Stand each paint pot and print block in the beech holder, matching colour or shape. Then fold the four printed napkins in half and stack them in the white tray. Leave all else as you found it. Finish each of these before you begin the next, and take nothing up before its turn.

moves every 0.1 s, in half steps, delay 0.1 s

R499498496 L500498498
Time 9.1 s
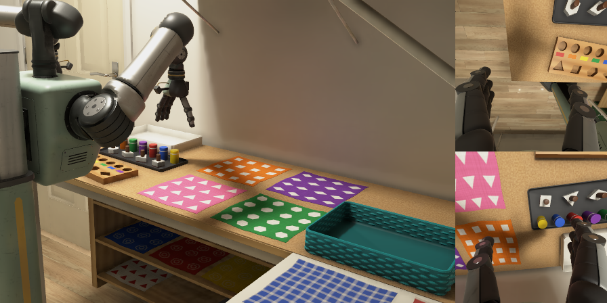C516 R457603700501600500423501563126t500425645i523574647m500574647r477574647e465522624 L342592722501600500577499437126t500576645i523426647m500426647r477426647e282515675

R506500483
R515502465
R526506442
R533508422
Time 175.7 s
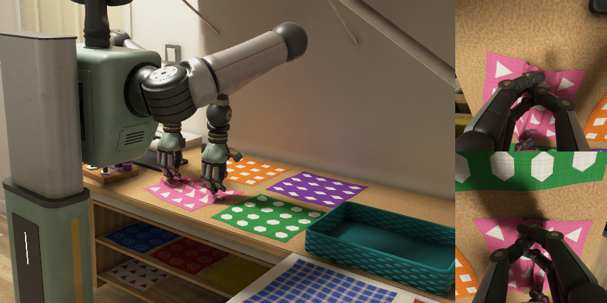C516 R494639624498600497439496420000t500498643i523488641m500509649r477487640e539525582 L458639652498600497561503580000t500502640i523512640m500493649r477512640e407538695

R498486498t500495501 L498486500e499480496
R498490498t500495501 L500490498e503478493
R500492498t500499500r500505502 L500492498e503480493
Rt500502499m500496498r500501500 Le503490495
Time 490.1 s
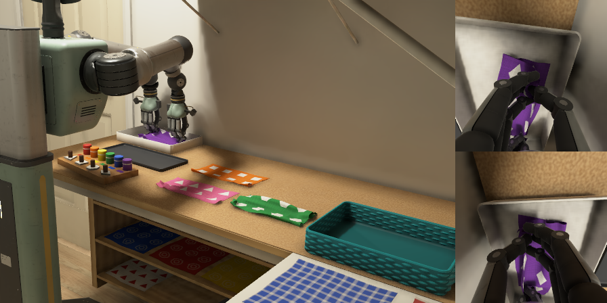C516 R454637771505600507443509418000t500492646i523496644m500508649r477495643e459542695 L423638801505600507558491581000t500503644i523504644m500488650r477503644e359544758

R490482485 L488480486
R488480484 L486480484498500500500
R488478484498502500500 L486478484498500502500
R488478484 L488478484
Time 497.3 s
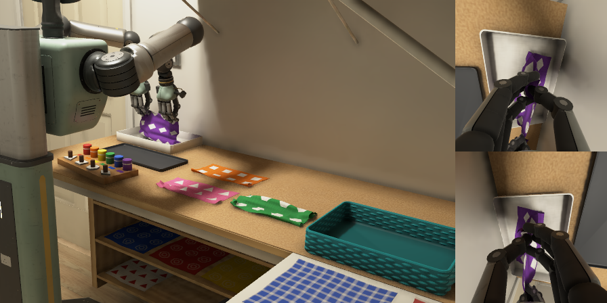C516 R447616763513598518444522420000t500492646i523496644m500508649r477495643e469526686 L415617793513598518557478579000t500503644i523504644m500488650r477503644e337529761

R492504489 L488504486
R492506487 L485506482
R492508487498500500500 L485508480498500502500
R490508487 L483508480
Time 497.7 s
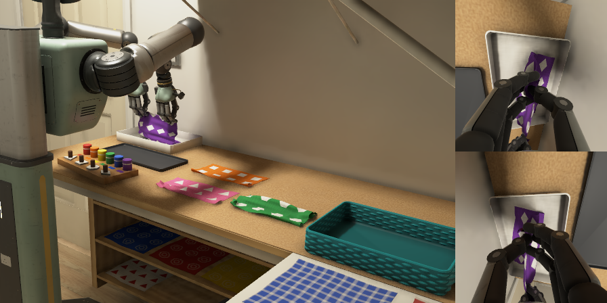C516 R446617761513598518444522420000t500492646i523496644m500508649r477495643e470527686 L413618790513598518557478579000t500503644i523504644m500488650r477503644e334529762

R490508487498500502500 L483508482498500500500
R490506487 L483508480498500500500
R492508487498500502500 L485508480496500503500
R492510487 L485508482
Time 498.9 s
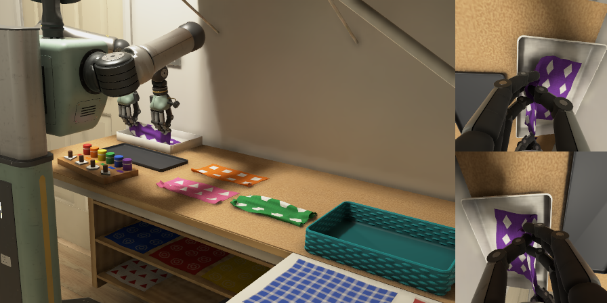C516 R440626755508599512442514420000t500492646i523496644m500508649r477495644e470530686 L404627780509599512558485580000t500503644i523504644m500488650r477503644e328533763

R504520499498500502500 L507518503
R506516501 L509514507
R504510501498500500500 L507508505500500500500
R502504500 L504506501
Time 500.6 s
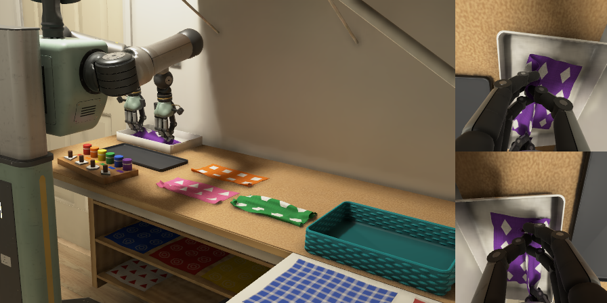C516 R443633759506599509442511419000t500492646i523496644m500508649r477495644e468536689 L409634786507599509557489581000t500503644i523504644m500488650r477503644e337538763

R509506507 L512506512
R509506507500500500500 L512506514
R509508507498500500500 L512508512
R511510508 L512508510500500502500
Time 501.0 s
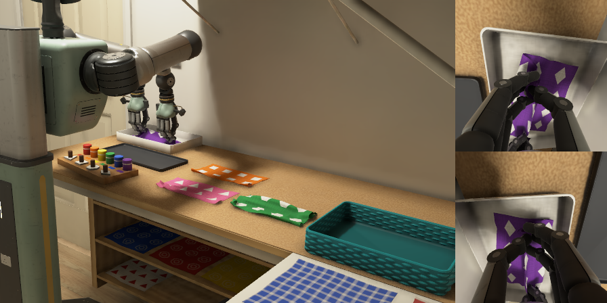C516 R445635761506599509442510419000t500492646i523496644m500508649r477495644e467537690 L412636790506599508557490581000t500503644i523504644m500488650r477503644e341540763

R511510508 L512508510
R511508508 L512508512
R511506508500500502500 L512508512498500500500
R509508509 L512506512
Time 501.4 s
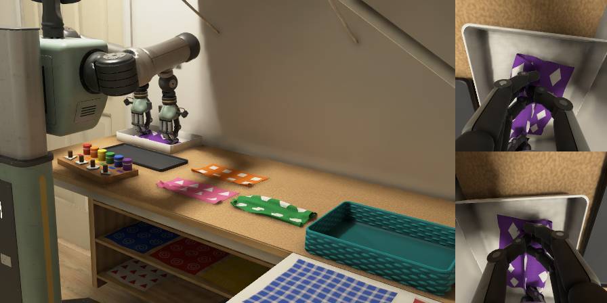C516 R447637764506600508442510419000t500492646i523496644m500508649r477495644e465539692 L415638793505600508558490581000t500503644i523504644m500488650r477503644e345541762

R512508510498500500500 L512506512
R512508510 L512506512
R509506509 L512506512500500500500
R511506508500500500500 L512506510498500502500
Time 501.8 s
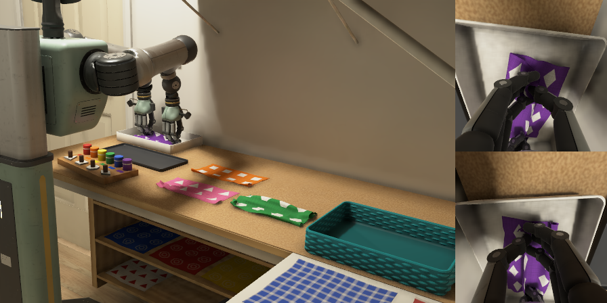C516 R450639766505600506442508419000t500492646i523496644m500508649r477495644e463542693 L417640796505600507558491581000t500503644i523504644m500488650r477503644e350543761

R509504507 L509504509
R507504503498500502500 L509502507
R504502501 L505502503
R502500500
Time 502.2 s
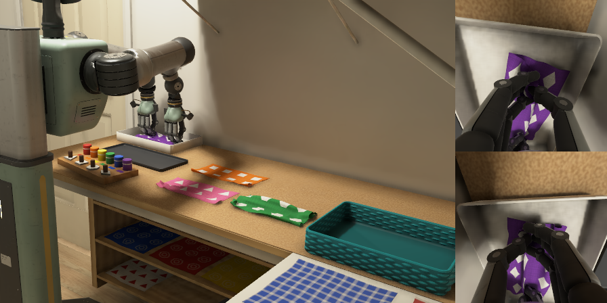C516 R451641769504600506442507419000t500492646i523496644m500508649r477495644e461544695 L420641798504600506558493581000t500503644i523504644m500488650r477503644e355545759

hold
R499500496 L498498498
hold
hold
R502488498502500498500 L500488498502500500500
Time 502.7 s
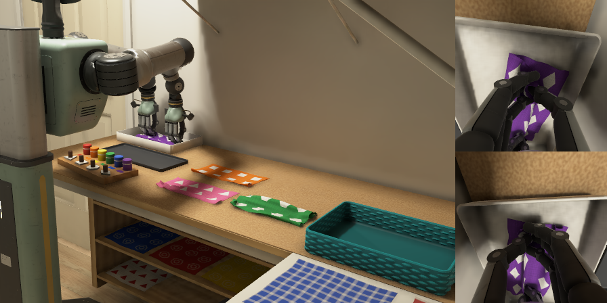C516 R452641769504600506442507419000t500492646i523496644m500508649r477495644e461544695 L420642799504600506558493581000t500503644i523504644m500488650r477503644e356545759

R502476500504500497500 L500474498504500497500
R502462500506500497500 L500460500505500495500
R502454500507500495500 L500454500507500495500e484472502
R502450502507500493500 L500450500507500495500e488468500
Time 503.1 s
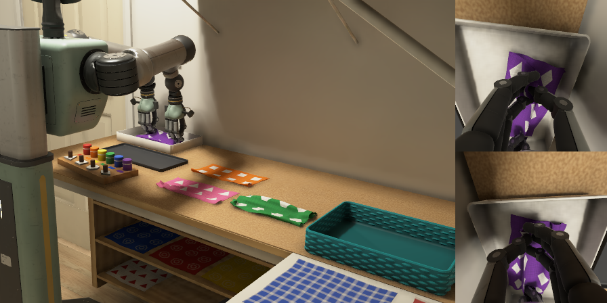C516 R452637769505600508443510419000t500492646i523496644m500508649r477495644e462541694 L420637799506599508558490581000t500503644i523504644m500488650r477503644e353542760

R502450502507500495500 L502450500507500495500
R504450501509500495500 L500452502507500495500
R507452503509500493500 L502452502509500493500
R505454503511500492500 L504450501511500492500
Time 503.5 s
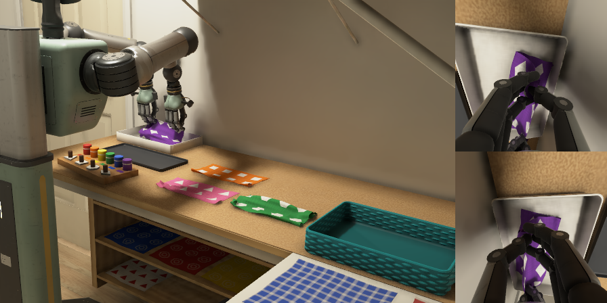C516 R453626770510598514443517420000t500492646i523496644m500508649r477495644e465534691 L421627800510599514557483580000t500503644i523504644m500488650r477503644e348535760

R505452505511500492500 L503452504511500492500
R507452505511502492500 L505452503511500492500
R507452505511500492500e499470490 L505452503511500492500
R507452503511500492500 L505452503511500492500
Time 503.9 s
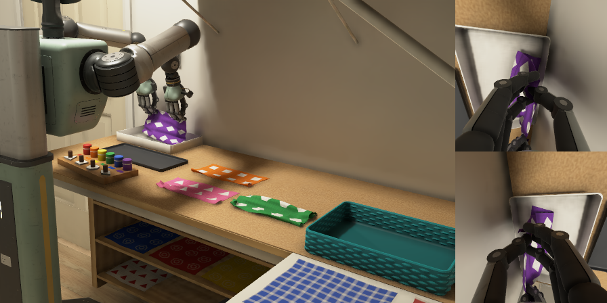C516 R454616772516596522444527422000t500492646i523496644m500508649r477495644e466528688 L422616801516596522556473578000t500503644i523504644m500488650r477503644e343530760

R507452503513500490500 L502452502511500490500
R507454503513500490500 L504454501513500490500
R505454503513500490500 L505454503515500490500
R505456503513500492500 L505456503513500490500
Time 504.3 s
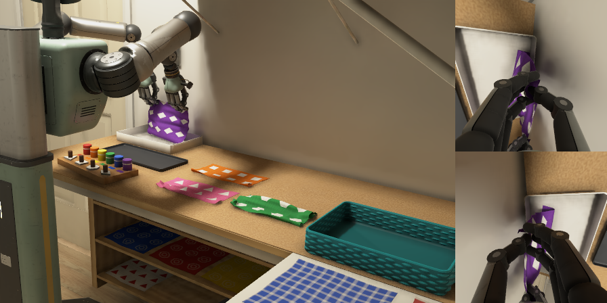C516 R456605774522593531447538424000t500492646i523496644m500508649r477495644e467521685 L423606802522593531554462575000t500503644i523504644m500488650r477503644e337526760

R505460503511500492500 L502462502511500492500
R504470501509500493500 L502470500509500495500
R502482500505500495500 L502480500505500495500
R502490500
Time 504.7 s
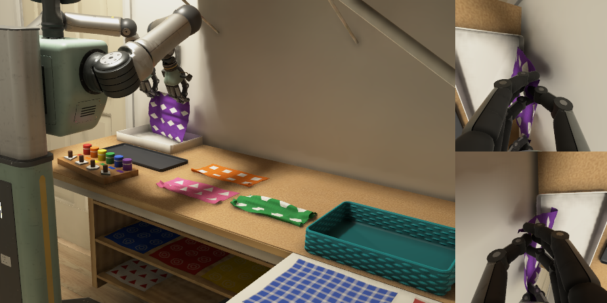C516 R457597775527588538449547428000t500492646i523496644m500508649r477495644e467516682 L424598804527588538551453572000t500503644i523504644m500488650r477503644e333523760

R500496498502500500500 L500496498
hold
hold
hold
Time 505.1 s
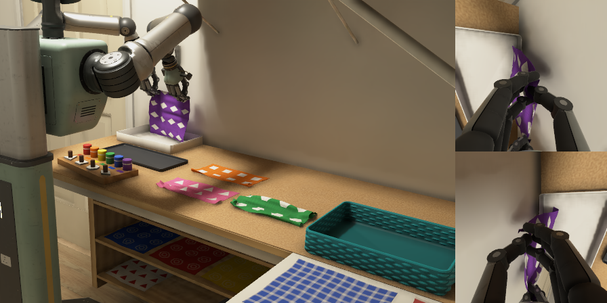C516 R457596775528587540450549429000t500492646i523496644m500508649r477495644e468516682 L424597804528588539551452571000t500503644i523504644m500488650r477503644e332523760

hold
hold
hold
hold
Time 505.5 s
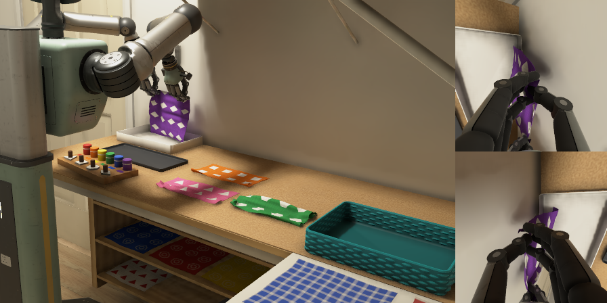C516 R457596775528587540450549429000t500492646i523496644m500508649r477495644e468516682 L424597804528588539551452571000t500503644i523504644m500488650r477503644e332523760

L500496498502500500500
R499492496504500497500 L497490496504500497500
R499484496507500495500 L497484494507498495500
R497474494511500492500 L495476493511500492500
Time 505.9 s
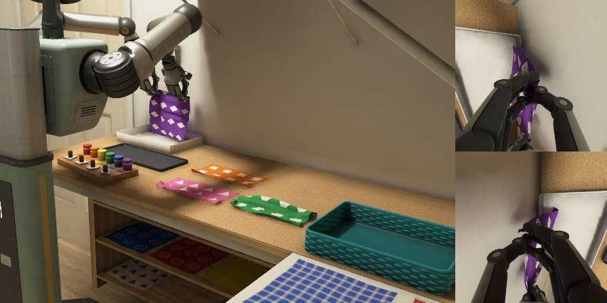C516 R457596775529587541450550429000t500492646i523496644m500508649r477495644e468516681 L424596804529587540550450571000t500503644i523504644m500488650r477503644e332522760

R497470492513500490500 L495470491513500492500
R497468492513500490500 L495468491513500490500e477488497
R497468492513500490500 L497470490515500490500
R497470494513500490500 L495472493513500490500
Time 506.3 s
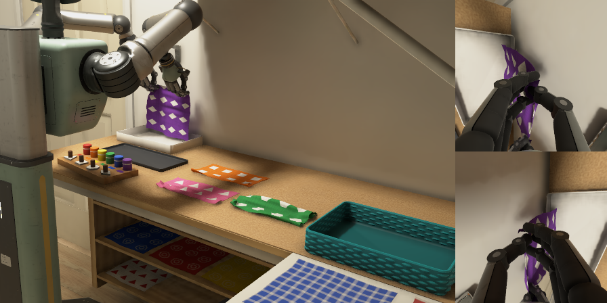C516 R456590774534581548453559434000t500492645i523496644m500509649r477495644e468512679 L423591803534581548547441566000t500503644i523504644m500488650r477503644e326520759

R497476494513500492500 L495476493511500492500
R497480494509500495500 L497480494509500493500
R499486494505502495500 L499486496505500495500
Rt500514493 L499492496
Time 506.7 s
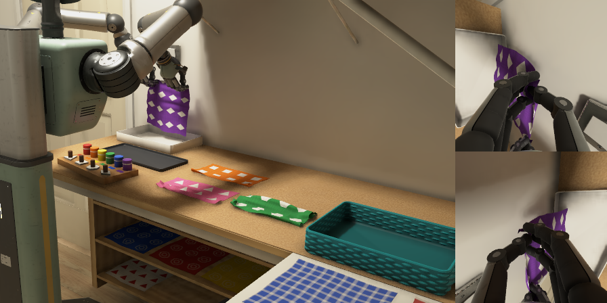C516 R456585774539574555457567439000t500492645i523496644m500509649r477495644e468509677 L422585802539574555543433561000t500502644i523504644m500488650r477503644e322519759

R500498498502500500500 L500496498502500500500
hold
hold
L499498496
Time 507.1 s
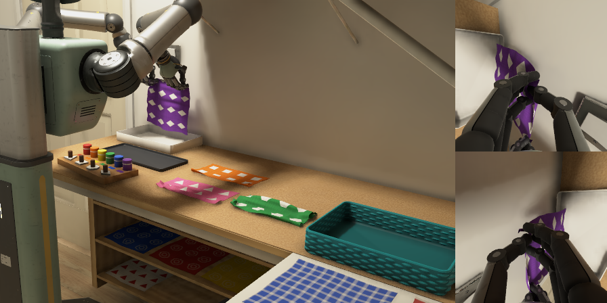C516 R456584774540573556458568441000t500492645i523496644m500509649r477495644e468509677 L422585802540573556542432560000t500502644i523504644m500488650r477503644e321519759

hold
B498497499
B491488494
B482475488
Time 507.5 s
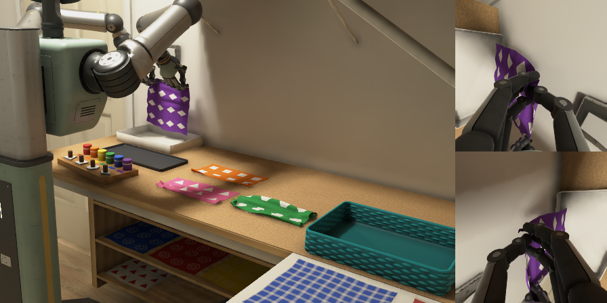C516 R456584774540573556458568441000t500492645i523496644m500509649r477495644e468509676 L423585802540573556542432560000t500502644i523504644m500488650r477503644e322519758

B475465483
B472461481
B475465483
B483476488
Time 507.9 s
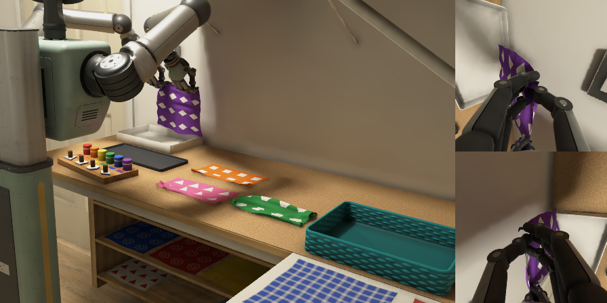C516 R469584753542573554455568443000t500492645i523496644m500509649r477495644e477509655 L437584782542573554545432557000t500502644i523504644m500488650r477503644e334518745

B493490495
B499495498
B501490497
B501479495
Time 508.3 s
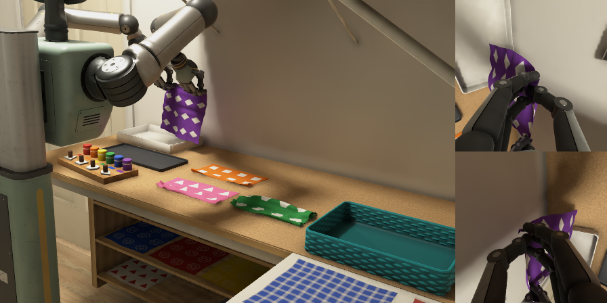C516 R475584743543573553454568444000t500492645i523496644m500509649r477495644e480509646 L444585774543573553546432557000t500502644i523504644m500488650r477503644e340519738

B500468492
B499458489
B499451487
B499446486
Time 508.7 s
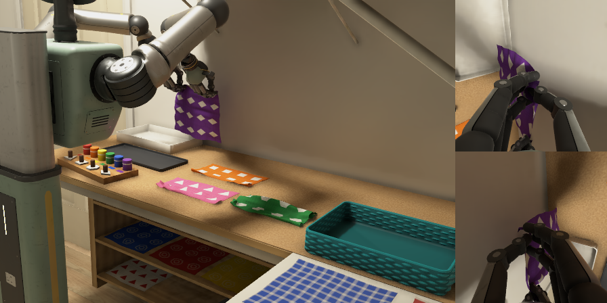C516 R488584733545573552452568445000t500492645i523496644m500509649r477495644e492509635 L458584764545573552548432555000t500502644i523504644m500488650r477503644e354519731

B499442485
B499437484
B499434483
B498432482
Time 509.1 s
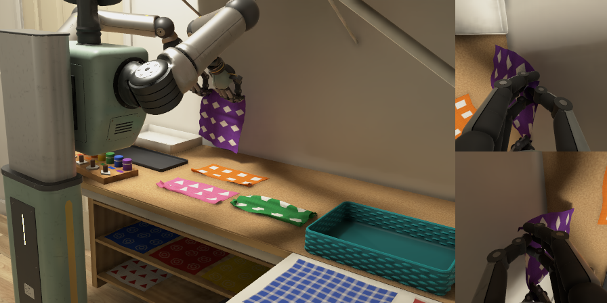C516 R514584713547573550450568447000t500492645i523496644m500509649r477495644e513509615 L485585745547573549550432553000t500502644i523504644m500488650r477503644e379519716

B498432482
B499433483
B499434483
B499439484
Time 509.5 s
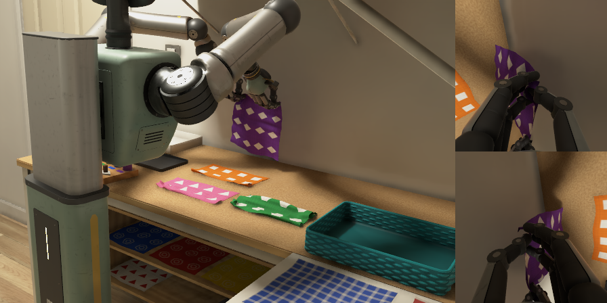C516 R544584686550573547447568450000t500492645i523496644m500509649r477495644e537509589 L516584720549573547553432550000t500502644i523504644m500488650r477503644e409519697

B499444485
B499449486
B499455488
B500463491
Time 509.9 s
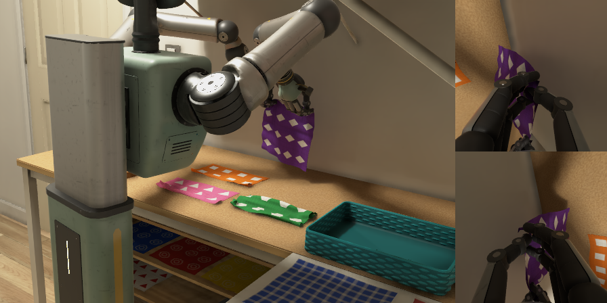C516 R568584662552573545445568452000t500492645i523496644m500509649r477495644e556509566 L542585698551573545555432548000t500502644i523504644m500488650r477503644e433519680

B500472493
B500480495
B500490497
hold
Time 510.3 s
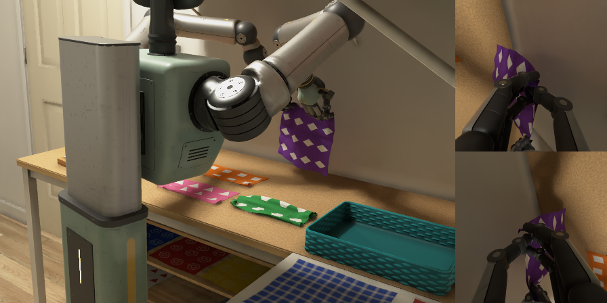C516 R580584650552573544443568454000t500492645i523496644m500509649r477495644e566509553 L555584685552573544557432546000t500502644i523504644m500488650r477503644e446519671

hold
hold
hold
hold
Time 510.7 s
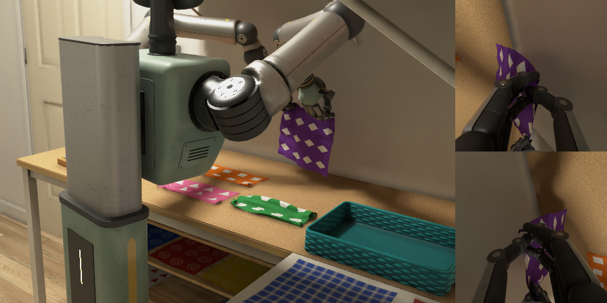C516 R579584650553573543444568454000t500492645i523496644m500509649r477495644e566509553 L555585686553573543556432546000t500502644i523504644m500488650r477503644e446519671

hold
hold
hold
hold
